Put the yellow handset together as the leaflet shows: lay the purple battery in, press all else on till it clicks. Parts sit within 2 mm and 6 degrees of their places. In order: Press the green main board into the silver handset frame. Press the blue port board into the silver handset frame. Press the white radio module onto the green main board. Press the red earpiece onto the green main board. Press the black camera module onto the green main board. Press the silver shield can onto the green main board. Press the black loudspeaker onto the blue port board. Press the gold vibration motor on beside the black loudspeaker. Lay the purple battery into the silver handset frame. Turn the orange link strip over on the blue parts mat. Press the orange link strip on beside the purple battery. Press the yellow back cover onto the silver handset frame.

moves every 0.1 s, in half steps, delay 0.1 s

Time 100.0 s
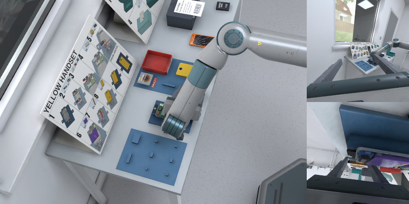C561 R507848447525556579405500530077e541764445 L499779274449507586582473551128e582844224

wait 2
R504500501
hold
R502502501
R502500501500500500510
R502500501500500500509
hold
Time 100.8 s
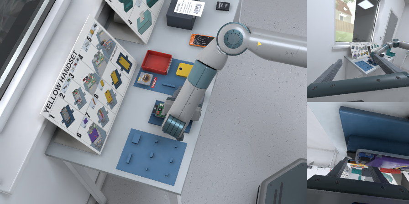C561 R507848447525556579405500530087e541764445 L499779274449507586582473551128e582844224

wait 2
R501494503
R501488503
R501478503
R504470501499502502500
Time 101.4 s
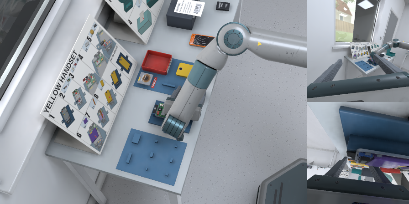C561 R507848447525556579405500530086e541764445 L499779274449507586582473551128e582844224

R502474501492510504500
R502482501485518507500
R500490500475528510500
R500492500472532513500
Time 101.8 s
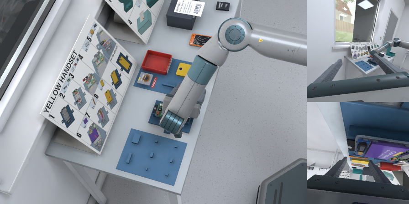C561 R507844447528561574407500536086e543761449 L499779274449507586582473551128e582844224

R498492499469534514500
R498492499470534517460
R498490499470536518460
R497490501471536521460
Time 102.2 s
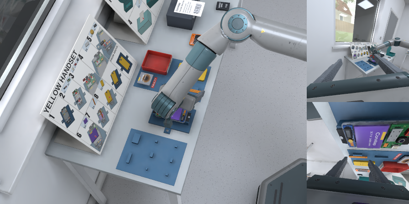C561 R506843447535574557415500553053e546759457 L499779274449507586582473551128e582844224

R498492499473536522472
R498494499472536524500
R498496499474536524500
R498496499476536525500
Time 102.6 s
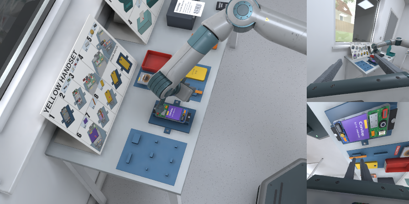C561 R506842446535585539426500567018e550758465 L499779274449507586582473551128e582844224

R499498502478534526500
R499500502479534528500
R499500502481536529500
R499500502481536529500
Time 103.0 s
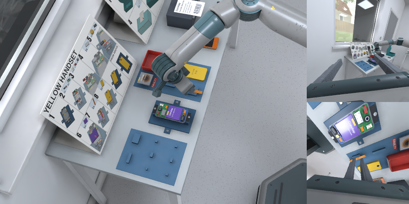C561 R505842446528594521441500581018e557758476 L499779274449507586582473551128e582844224

R499500502482536530500
R499500502484534532500
R501500503485536533500
R501498503487536534500
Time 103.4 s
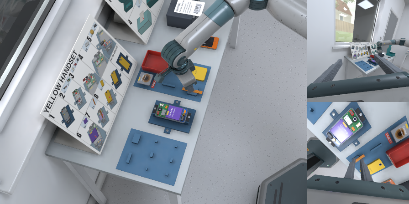C561 R505842447514599507459499591018e565758487 L499779274449507586582473551128e582844224

R500500504487536534500e559498554
R500500504489534534500
R502500505492534533500
R503498503494534534500
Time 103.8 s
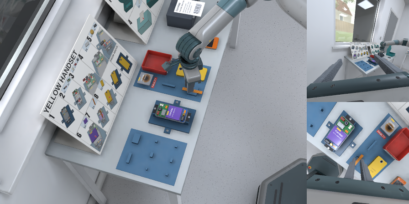C561 R504842447493600499481500598018e578757498 L499779274449507586582473551128e582844224

R503500503496536535500
R503500503497536535500
R503500503499536536500
R503500503502534535500
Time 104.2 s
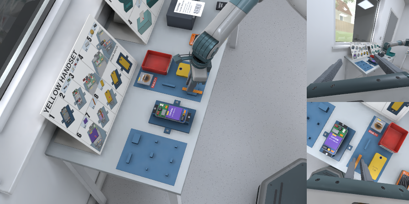C561 R504842448476597500499500600018e583758503 L499779274449507586582473551128e582844224

R503500503504534536500
R503498503504534534500
R503498503506530530500
R503498503504524523500
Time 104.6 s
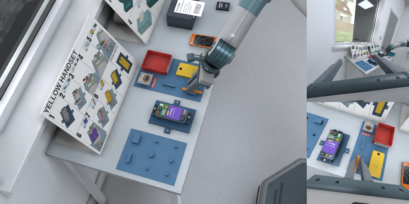C561 R505842448456589510521500598018e587761505 L499779274449507586582473551128e582844224

R504498501503516514500
R502498501503510510500
hold
hold
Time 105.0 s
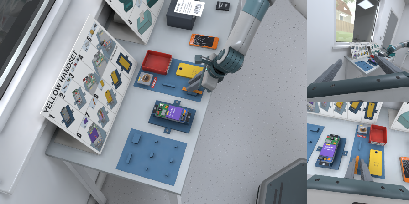C561 R505842448449585516530500595018e586763505 L499779274449507586582473551128e582844224

hold
hold
R502506501
R503512499500498500500
R501516498e493504495
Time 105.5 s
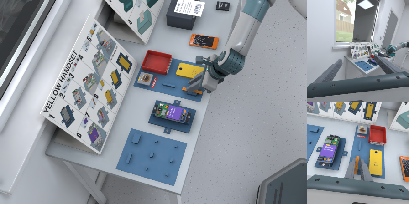C561 R505843448449584516530500595018e586764505 L499779274449507586582473551128e582844224

R503516499
R500512500
R502508501
R502506501
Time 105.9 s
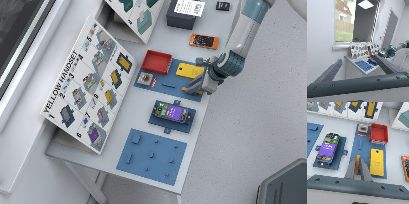C561 R505845448449585516529500596018e585764505 L499779274449507586582473551128e582844224

hold
hold
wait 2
R502496501
hold
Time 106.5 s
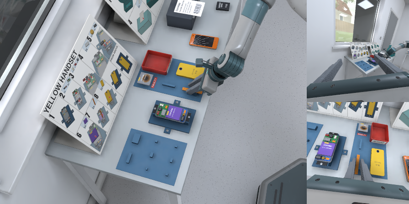C561 R505846448449584516529500596018e585765505 L499779274449507586582473551128e582844224

hold
R502498501
R502498501500500500493
hold
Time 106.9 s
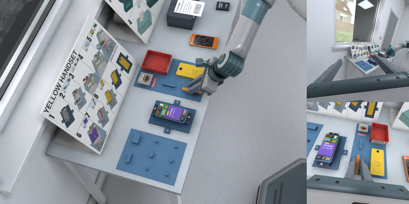C561 R505846448449585516529500596014e585765505 L499779274449507586582473551128e582844224

R502500501500500500497
hold
R502498501500500500494
R502494501500500500494
R501486498500500500495
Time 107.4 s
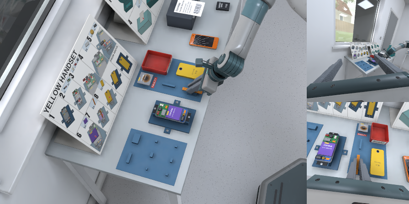C561 R505846448449585516529500596010e585765505 L499779274449507586582473551128e582844224

R493466489
R483448477
R464440448500502500500e449464459
R446446422e422462434
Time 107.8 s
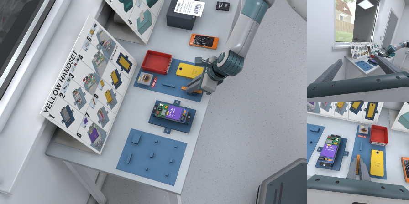C561 R504842447449585516529500596010e584763504 L500779274449507586582473551128e582844224

R435462405500504500500e405472417
R434482407e409490417
R447498425e428502430
R463508445e449508449
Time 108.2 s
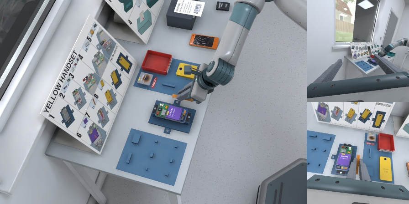C561 R492835431450585517531499595010e568757489 L499779274449507586582473551128e582844225

R480512467
R489510483
R496506492499500502500
hold
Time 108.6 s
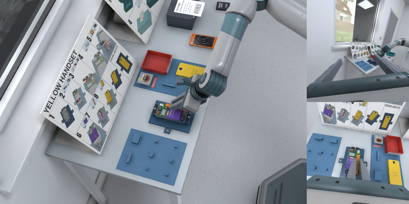C561 R489837426450585517531500595010e564759485 L499779274449507586582473551128e582844225

hold
hold
R503500503
R503502503
R503504503498502499500
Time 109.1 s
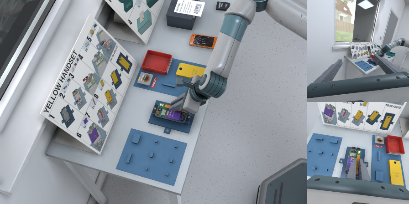C561 R488837425449584517531500595010e564759485 L499779274449507586582473551128e582844225

R504506501
R502508501
R502508501500500500500
R502508501
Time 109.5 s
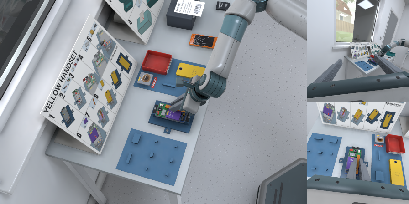C561 R488838425450585517532500595010e564760485 L499779274449507586582473551128e582844225

R502512501
R502514501
R504518501
R504520501
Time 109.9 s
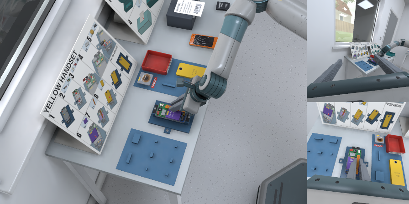C561 R488839425449584517532500595010e563760485 L500779274449507586582473551128e582844225

R504522501
hold
hold
hold
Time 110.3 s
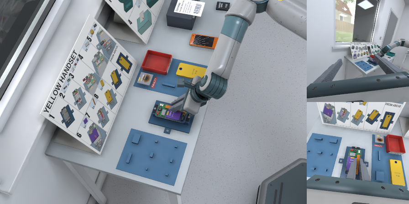C561 R488839425448584517532500595010e563761485 L500779274449507586582473551128e582844225

R504516501
R504510501
R504504501
R504498501499500497510
R504496501499500497506
hold
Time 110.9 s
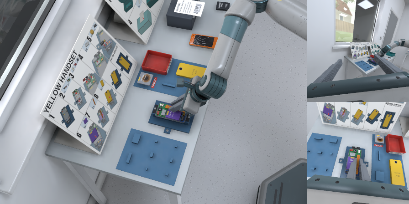C561 R488839425449585517532500595019e563761485 L499779274449507586582473551128e582844225

R502494501500500500500
hold
R502492501
R501488503
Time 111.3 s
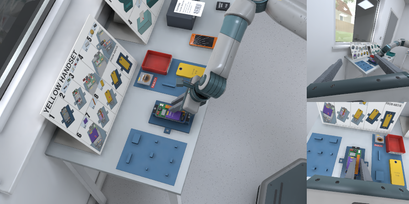C561 R488838425450585517532500595016e563760485 L500779274449507586582473551128e582844224

hold
hold
hold
hold
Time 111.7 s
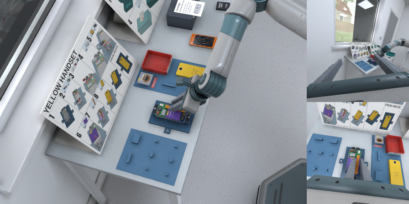C561 R488837425450585517532500595016e564759485 L499779274449507586582473551128e582844225

R508486514500500500540
R515474529499500502540e524482522
R522468555499500502531e543478540
R531472576
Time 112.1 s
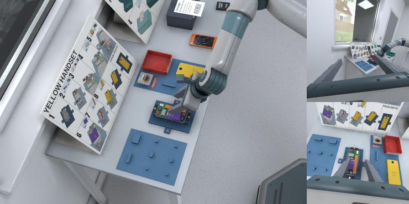C561 R489835428449585517532500595056e565758487 L499779274449507586582473551128e582844225

R537482595
R541490607500502500500
R543500612e588506572
R545508613e591508566
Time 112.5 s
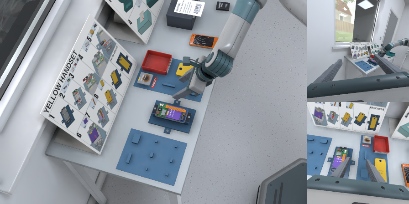C561 R496832446449584517533500595065e580757500 L499779274449507586582473551128e582844224

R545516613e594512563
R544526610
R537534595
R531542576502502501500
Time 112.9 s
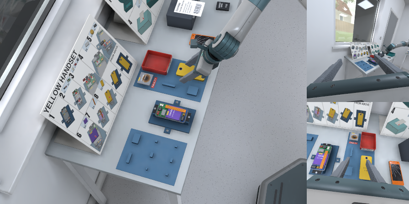C561 R502836463449584517533500595065e596760510 L500779274449507586582473551128e582844224

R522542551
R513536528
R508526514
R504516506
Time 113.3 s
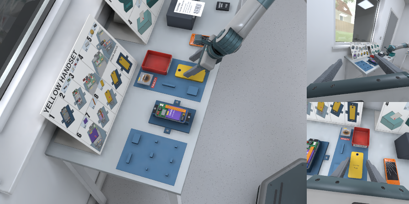C561 R505842470449584518533500594065e600764513 L499779274449507586582473551128e582844224

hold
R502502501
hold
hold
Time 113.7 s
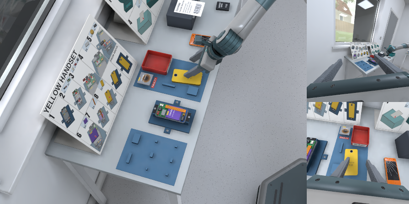C561 R505843470449584518534500594065e601765513 L499779274449507586582473551128e582844224

hold
R496494494499494502500
R490492486499490502500
R483492477499486502500e486490493
R479496471500484500500
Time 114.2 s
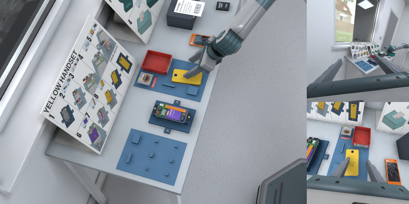C561 R504843468448584516529500596065e600765513 L500779274449507586582473551128e582844224

R480498473500486500500
R484502479500488500500
R492502488500492500500
hold
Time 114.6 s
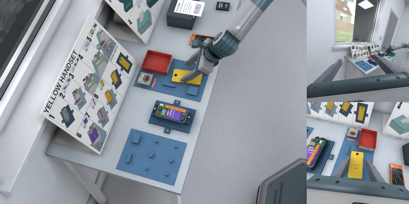C561 R501843465447584513523500597065e597764512 L499779274449507586582473551128e582844224

R500500496
R501500498499498502500
hold
hold
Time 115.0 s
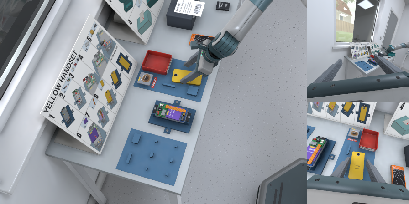C561 R500843464447584512521500598065e597764511 L499779274449507586582473551128e582844224

hold
R504508501
R504516501
R504520501
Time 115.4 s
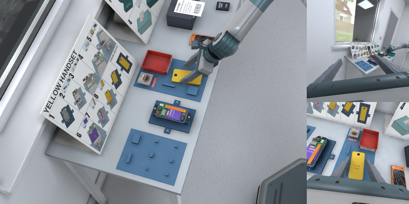C561 R500844464446584511521500598065e597764511 L500779274449507586582473551128e582844224

R502518501
R502512501
R502508501
R502504501
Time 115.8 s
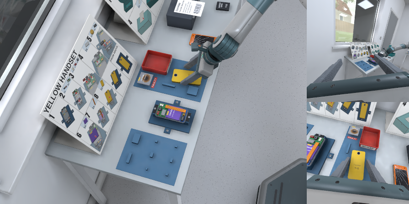C561 R500847464446584511521500598065e597766511 L499779274449507586582473551128e582844224

hold
hold
hold
R503498499500500500493
hold
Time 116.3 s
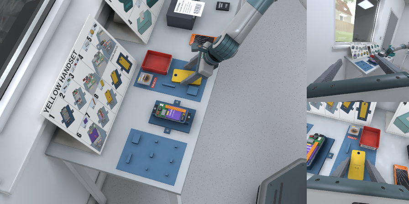C561 R500848464446584511521500598065e597767512 L499779274449507586582473551128e582844224

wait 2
R502498501500500500497
hold
R502498501500500500490
R502494501500500500490
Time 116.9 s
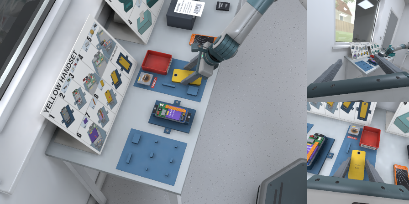C561 R501848464446584511521500598058e597767511 L499779274449507586582473551128e582844224

R502488501500500500490
R502478501
R501468498
R498456493500502500500e492472493
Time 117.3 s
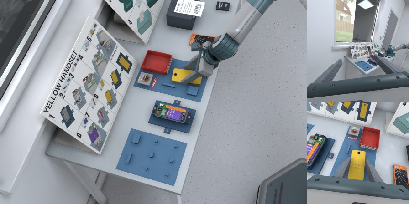C561 R500846464447584511521500598057e597766512 L499779274449507586582473551128e582844224

R493446480500504500500
R483442453500506500500
R474444426500506500500
R465454399500508500500e407470440
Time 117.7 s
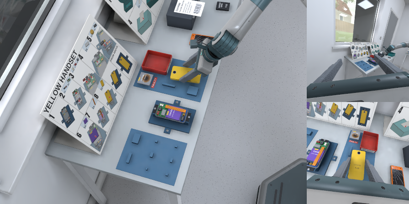C561 R499839461447584512523500597057e595761510 L500779274449507586582473551128e582844224

R459464382500508500500e393472426
R454480372500508500500e384482411
R454490372e390488407
R460504385499506502500e401500410
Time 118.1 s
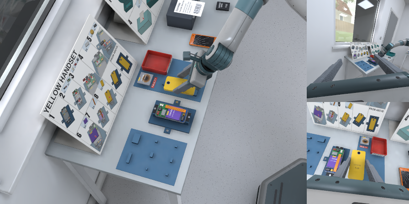C561 R493832443448584515527500596057e579757499 L499779274449507586582473551128e582844224

R466510402499506502500
R476516427499506502500
R484518451
R491516473
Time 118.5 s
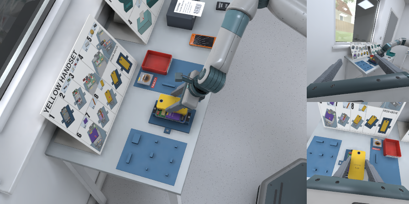C561 R486834425448584517531500595057e563758484 L499779274449507586582473551128e582844224

R496512488
R500506496
R503502499500502500500
hold
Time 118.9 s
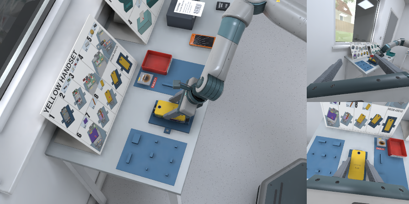C561 R485836422448584517531500595057e561759482 L499779274449507586582473551128e582844224

hold
hold
R503500503
R503502503
R501504503
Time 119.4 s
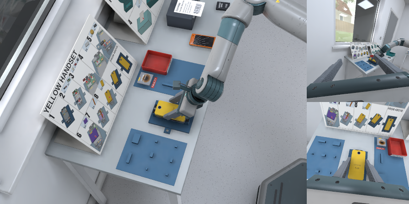C561 R485837422448584517532500595057e561759482 L499779274449507586582473551128e582844224

R502506501
R502508501
R502510501
R502510501
